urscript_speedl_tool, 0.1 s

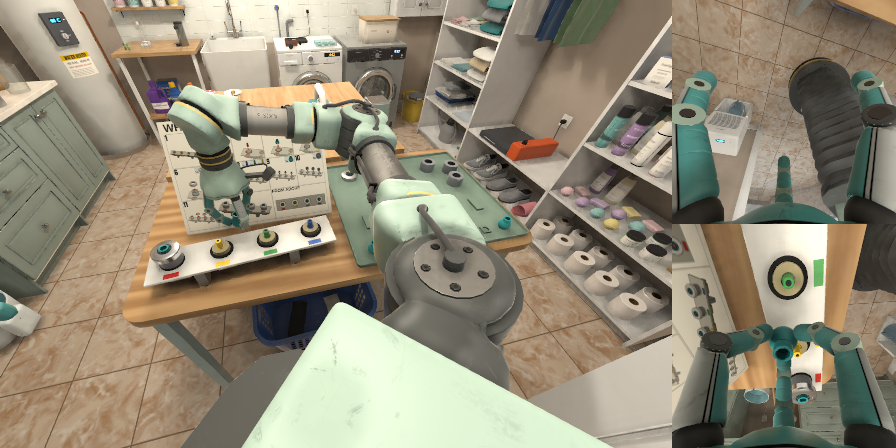R -223 422 434, 0 100 0, -36 0 -93, 27, tips 0 -22 146, 18 10 146, -19 11 146. L -438 296 75, 0 100 0, 51 0 86, 142, tips 0 82 147, 71 -41 147, -71 -41 147. Base. Head -59 45. Camera 557, 0 71 70, 100 0 0

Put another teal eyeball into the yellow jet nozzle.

speedl(in_tool([-0.068, 0.089, 0.023, 0.00, 0.00, 0.00]), a=5) # right
rq_move(233) # right
set_thumb([0.000, 0.000, 0.000]) # right
set_index([0.000, 0.000, 0.000]) # right
set_middle([0.000, 0.000, 0.000]) # right
speedl(in_tool([0.004, -0.003, 0.002, 0.00, 0.00, 0.00]), a=5) # left
rq_move(0) # left
set_thumb([0.000, 0.000, 0.000]) # left
set_index([0.000, 0.000, 0.000]) # left
set_middle([0.000, 0.000, 0.000]) # left
set_base([0.000, 0.000, 0.00])
set_head([0.00, 0.00])
